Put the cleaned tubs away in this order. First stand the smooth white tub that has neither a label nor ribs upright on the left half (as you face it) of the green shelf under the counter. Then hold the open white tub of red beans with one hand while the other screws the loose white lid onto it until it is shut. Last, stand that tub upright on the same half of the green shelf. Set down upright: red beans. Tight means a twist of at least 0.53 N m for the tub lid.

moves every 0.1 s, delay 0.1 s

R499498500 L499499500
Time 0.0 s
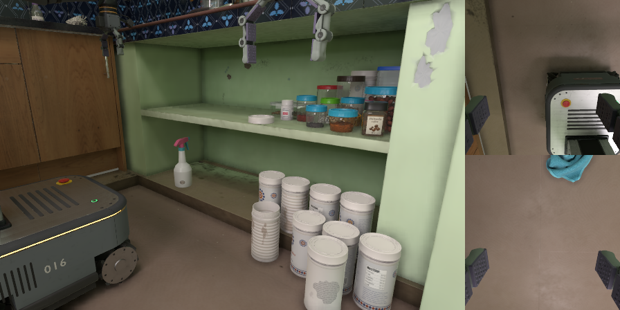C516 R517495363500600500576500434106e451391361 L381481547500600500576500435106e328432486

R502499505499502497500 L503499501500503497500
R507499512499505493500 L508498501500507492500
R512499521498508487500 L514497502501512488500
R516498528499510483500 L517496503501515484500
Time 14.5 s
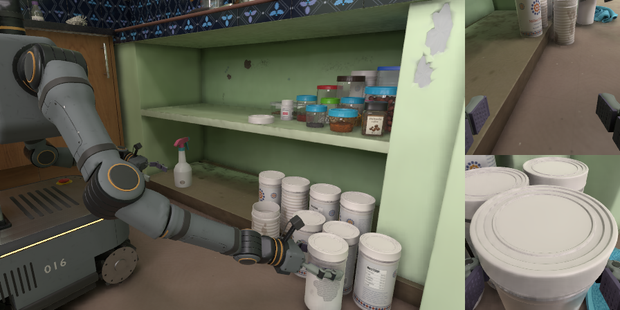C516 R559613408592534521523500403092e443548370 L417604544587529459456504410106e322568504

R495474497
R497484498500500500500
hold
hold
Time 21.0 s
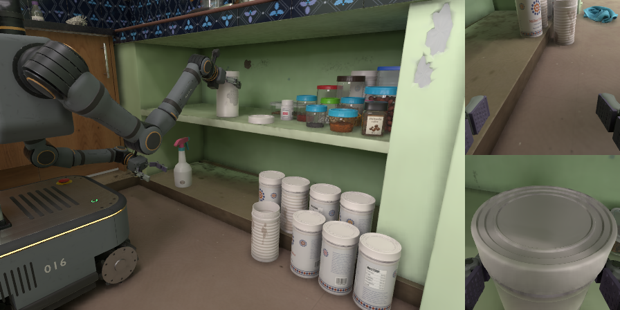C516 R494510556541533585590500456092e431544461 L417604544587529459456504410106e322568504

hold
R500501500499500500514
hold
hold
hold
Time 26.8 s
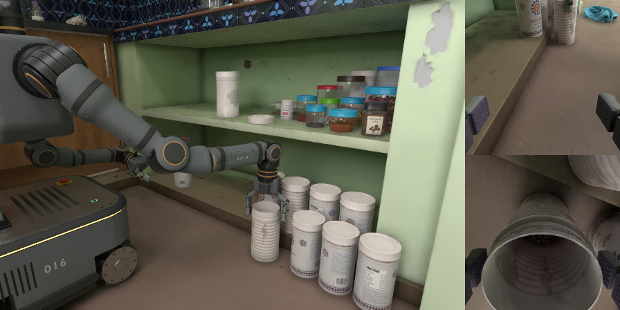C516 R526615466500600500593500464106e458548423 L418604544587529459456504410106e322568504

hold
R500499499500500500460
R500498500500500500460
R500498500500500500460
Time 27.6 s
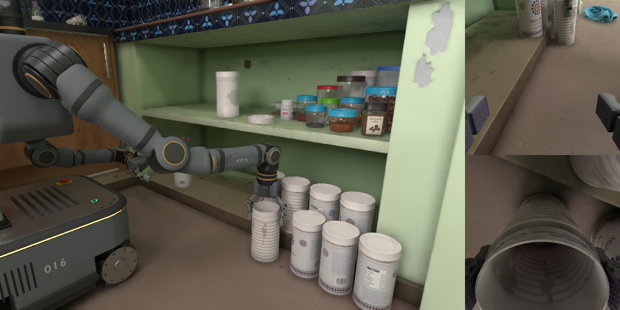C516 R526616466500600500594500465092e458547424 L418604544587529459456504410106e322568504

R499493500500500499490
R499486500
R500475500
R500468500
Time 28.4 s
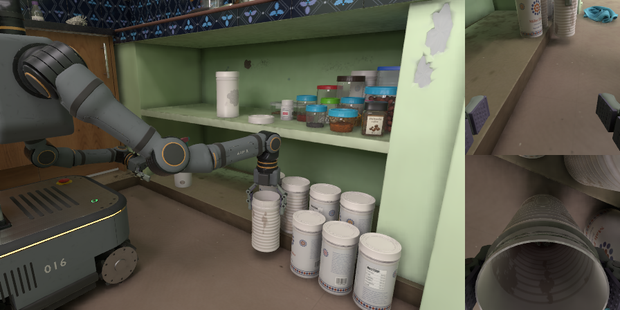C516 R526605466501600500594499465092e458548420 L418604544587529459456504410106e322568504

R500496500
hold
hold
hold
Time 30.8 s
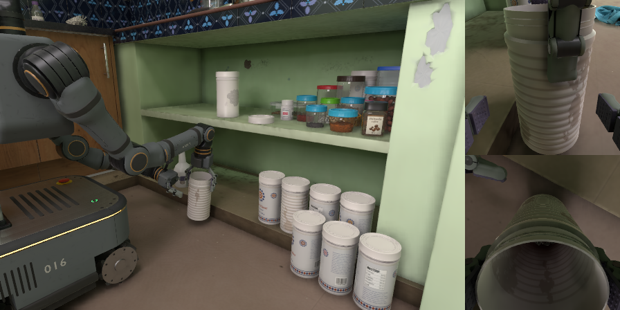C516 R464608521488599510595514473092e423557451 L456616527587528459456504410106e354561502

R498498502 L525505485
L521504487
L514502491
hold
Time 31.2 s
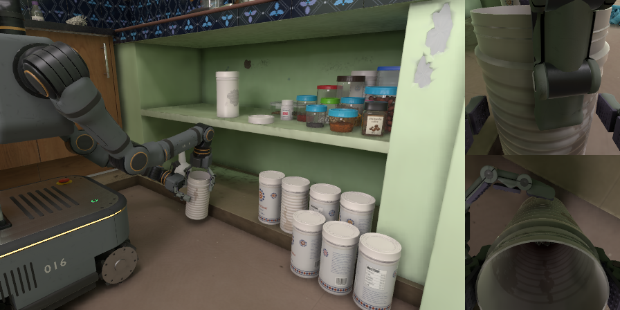C516 R464608522488599510595514473092e423557451 L464618522587528459456504410106e361557504

hold
L500499500500500500460
L500499500500500500460
L500499500500500500460
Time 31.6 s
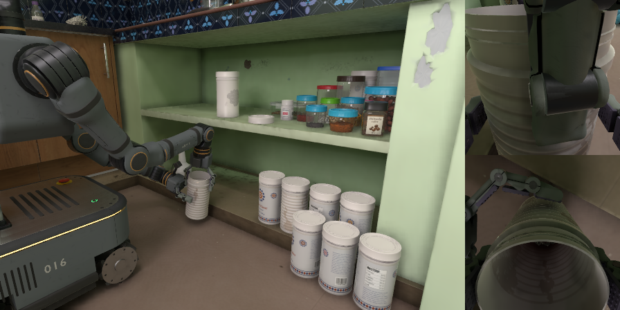C516 R464608522488599510595514473092e423557451 L465618522587528459456504410105e362556504

L499499500500500500460
L499498500500500500460
L499498500500500500490
L499498500500500500490
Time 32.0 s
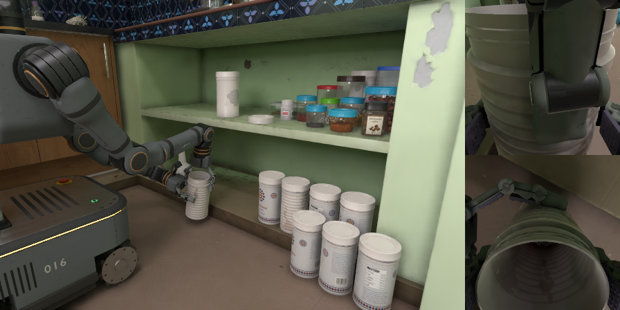C516 R464608522488599510595514473092e423557451 L465618522587528459456504410091e362556504

L500498500500500500490
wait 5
R500499500500500500514
hold
hold
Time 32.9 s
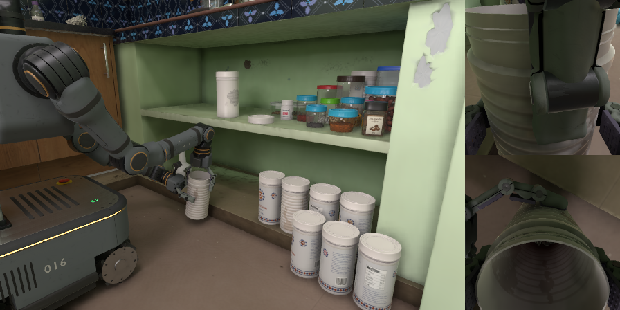C516 R464608522488599510595515473092e423556451 L465618522587528459456504410091e362556504

hold
hold
hold
R500494499 L499499499
R501485498
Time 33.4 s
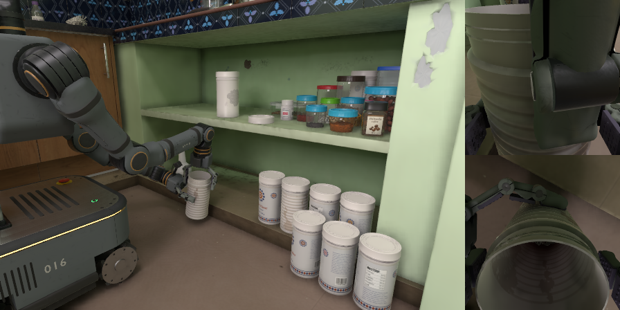C516 R464608522488599510595515473106e423556451 L465618522587528459456504410091e362556504

R503470496501500499500
R506454495
R510445493504501497500 L500498500
R515444492510502495500
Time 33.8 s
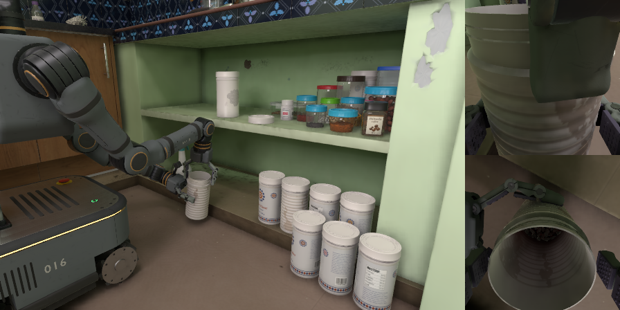C516 R465598521489599511595514473106e423556451 L464618522587528459456504410091e362556504

R520447490515504493500
R525448487518505491500
R527446485519505490500
R529443482518505489500
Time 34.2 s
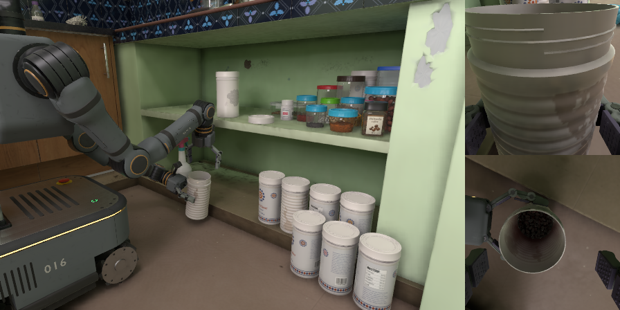C516 R472581517498596528595511471106e426560444 L465618522587528459456504410091e362556504

R531442479516504488500
R532440478514504488500
R533441479512503489500
R535441480509503490500
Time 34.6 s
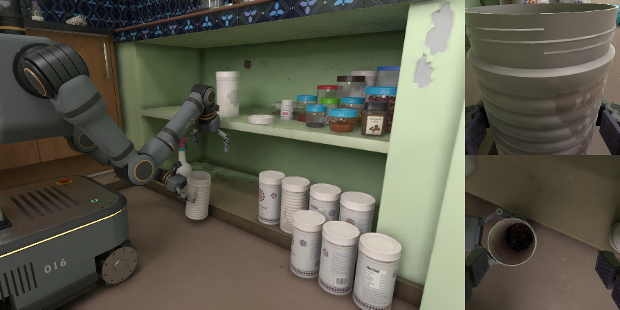C516 R482562511512589545595504468106e435560435 L465618522587528459456504410091e362556504

R538443483507502491500
R542445486504501493500
R547450491503500495500
R552456497501499498500
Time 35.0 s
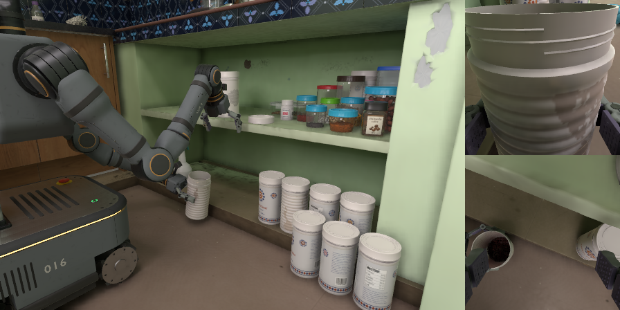C516 R495544506521583551594497466106e451552430 L465618522587528459456504410091e362556504

R556464503500498500500
R558471508499497502500
R553478509499496503500
R543485509499497503500
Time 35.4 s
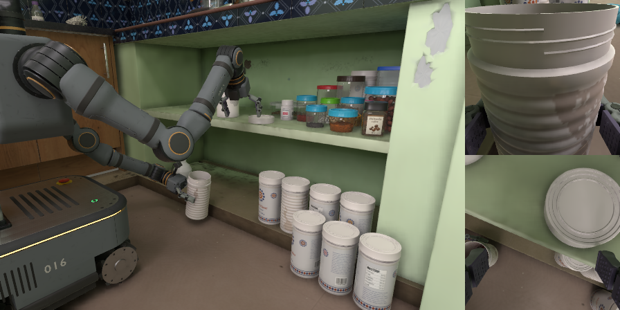C516 R513532507518584551595498469106e463537435 L465618522587529459456504410091e362556504

R528491506
R514495504
R504498502500500499500
hold
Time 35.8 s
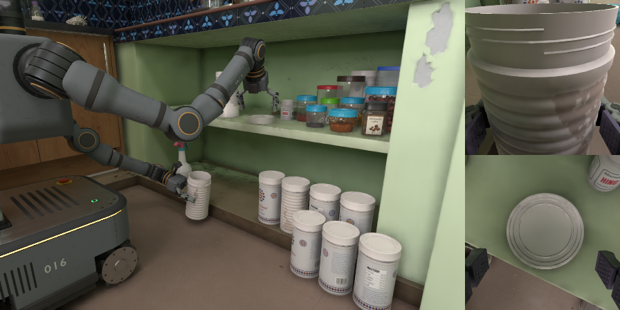C516 R523529508515585551596501471106e466530438 L465618522587529459456504410091e362556504

hold
R499499500
R500500501
R502505507
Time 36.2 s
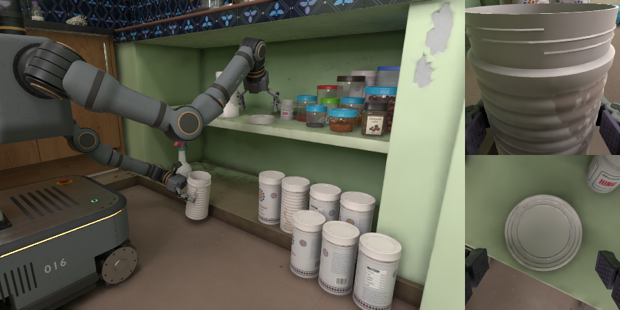C516 R523529509515585551596500471106e465530438 L465618522587529459456504410091e362556504

R504512513
R505518519
R506520521
R505519519
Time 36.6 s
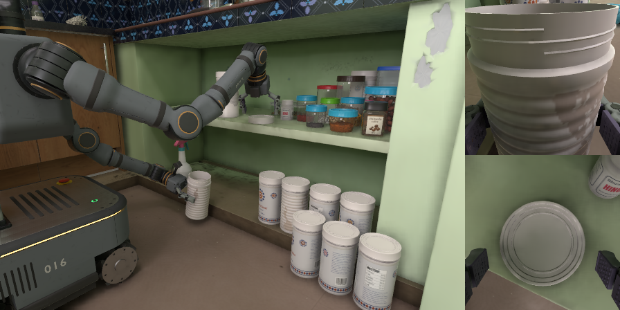C516 R525535514515585551596501471106e464530441 L465618522587529459456504410091e362556504

R504515515
R502508509
hold
hold
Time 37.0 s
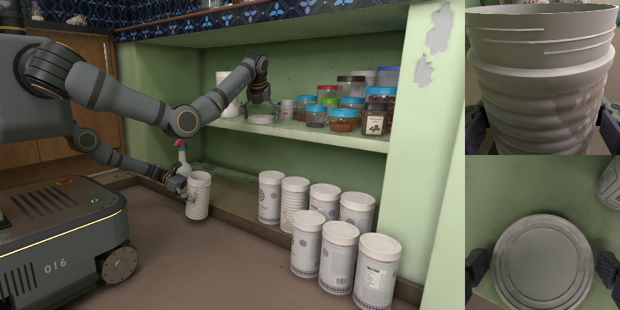C516 R526539518515585551596500471106e463530443 L465618522587529459456504410091e362556504

R499499500500500499460
R499499500500500500460
R499499500500500500460
hold
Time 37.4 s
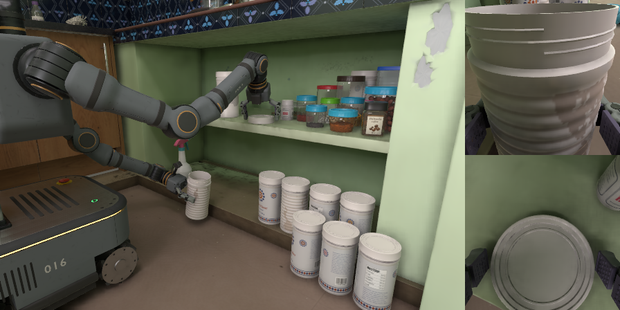C516 R526539518515585551596500471100e463530443 L465618522587529459456504410091e362556504

R500498499500500500460
R500499499500500499490
R499498499500500499490
R499493497500500499490
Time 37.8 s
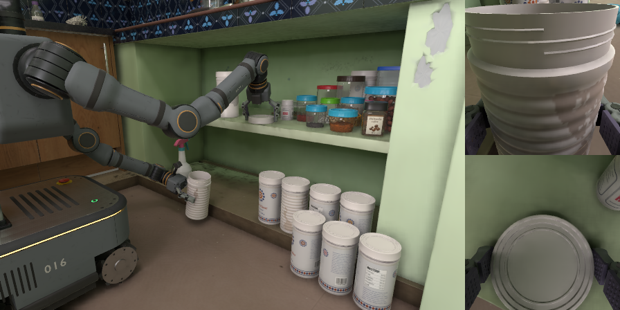C516 R526539518515585551596500471097e463530443 L465618522587529459456504410091e362556504

R498488495500500500500
R498483493
R497482493
hold
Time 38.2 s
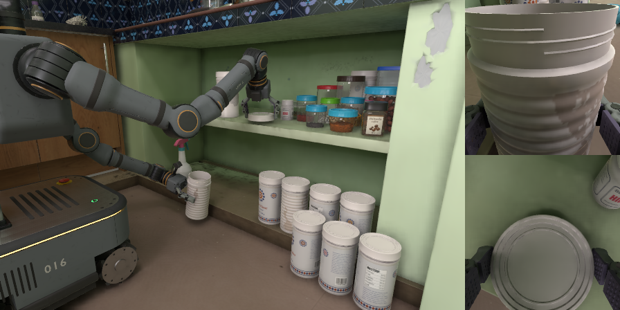C516 R525535516516585551596500471097e464529442 L465618522587529459456504410091e362556504

R498493498
hold
R499498500
hold
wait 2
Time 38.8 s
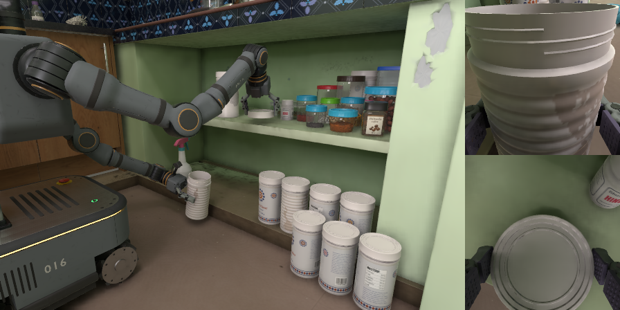C516 R525533515515585551596500471097e464528442 L465618522587529459456504410091e362556504

R490497497501497499500
R479496494502492499500
R463495490503486498500
R451495487504481498500
R443497485505478498500
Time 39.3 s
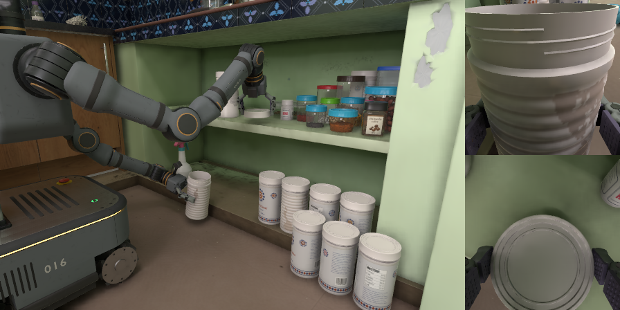C516 R518532513512583554598499480097e463535438 L465618522587528459456504410091e362556504

R439500484504476498500
R439505486504475499500
R440511489503475499500
R444519493502475500500
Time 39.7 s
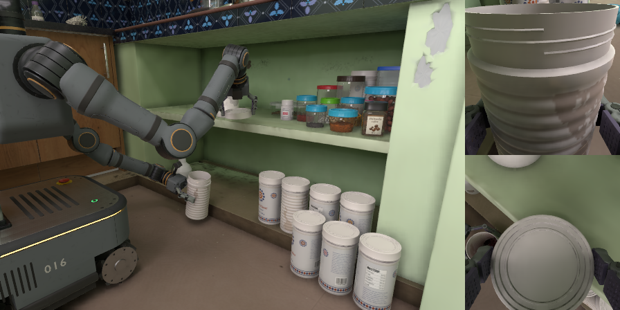C516 R499533509500580560600495505097e460544428 L465618522587528459456504410091e362556504

R448526496502475501500
R453535501501475502500
R458541505501475502500
R463548509501475502500
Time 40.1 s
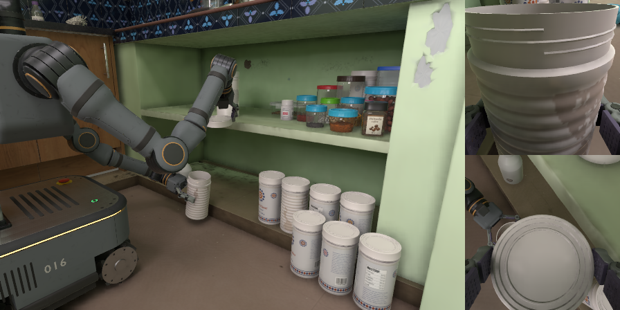C516 R482542508484579559595495532097e454551425 L465618522587529459456504410091e362556504

R467552513501475503500
R472556516501476503500
R477559519501476503500
R481561520501477502500
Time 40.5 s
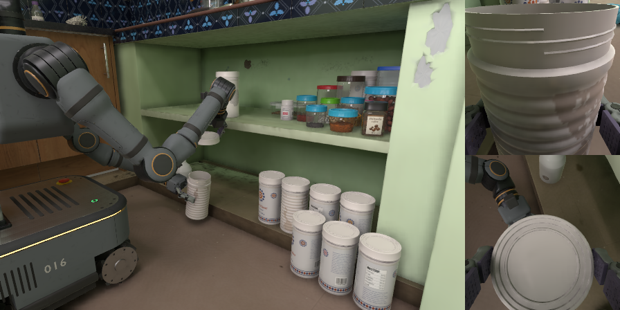C516 R472560512465577553582498558097e445557430 L465618522587529459456504410091e362556504

R484561520501477502500
R487556518501480501500
R490549515501484500500
R493539510501490499500
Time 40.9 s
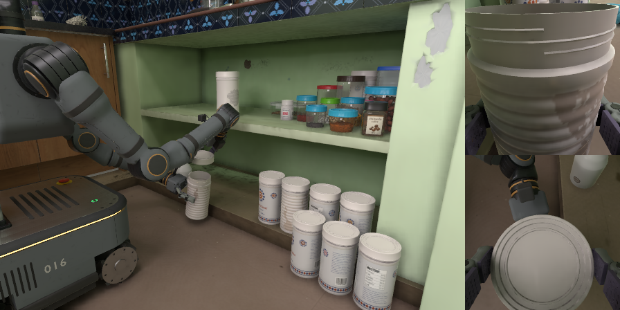C516 R466580519449575542564499577097e441556438 L465618522587529459456504410091e362556504

R496530506500495499500
R498517503
R499508501
hold
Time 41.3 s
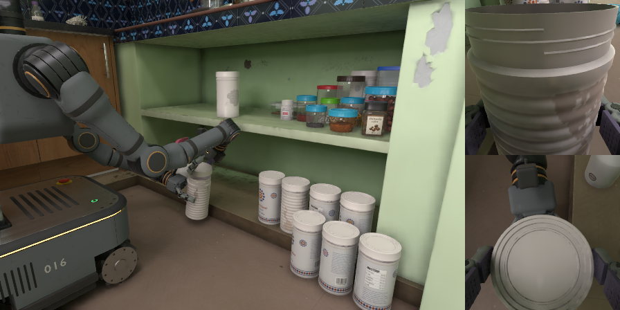C516 R465590521447575539558499581097e440556440 L465618522587529459456504410091e362556504

hold
hold
R500502500
R499505500
R499508501
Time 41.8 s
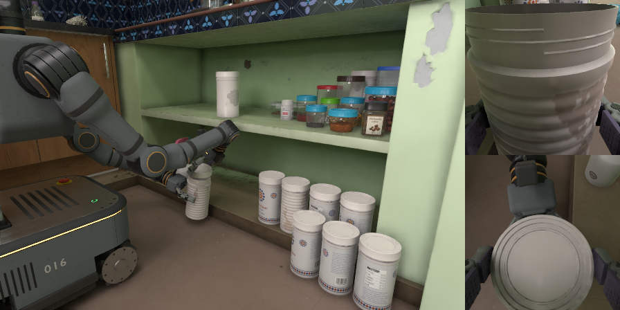C516 R465591521447575539559499581097e440556440 L465618522587528459456504410091e362556504

R498509501
R499509501
R498510501
R499510501
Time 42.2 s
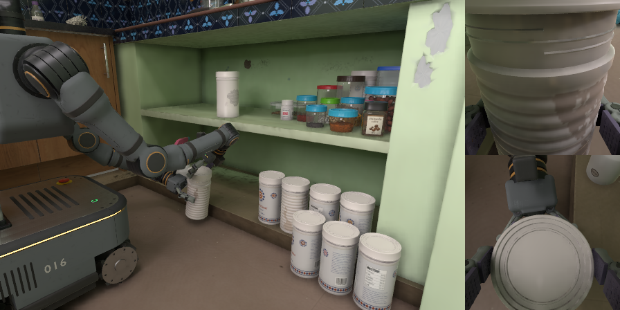C516 R464594521447575539559499581097e439556440 L465618522587529459456504410091e362556504

R498509501500501500500
R499506501499508500500
R500503501498515501500
R501501501498520502500
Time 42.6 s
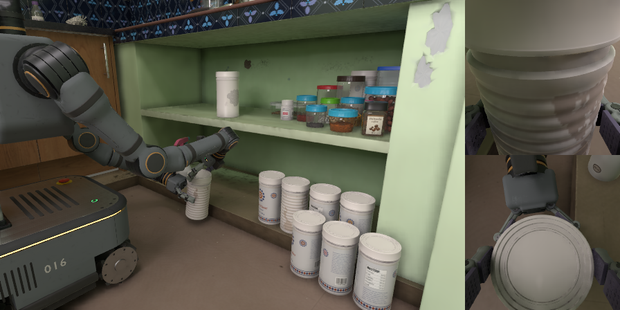C516 R464597522448576540561500579097e438557439 L464618522586529459456504410091e362556505

R501501501498522502500
R501501501498523502500
R501501501498523502500
R501501501498523502500
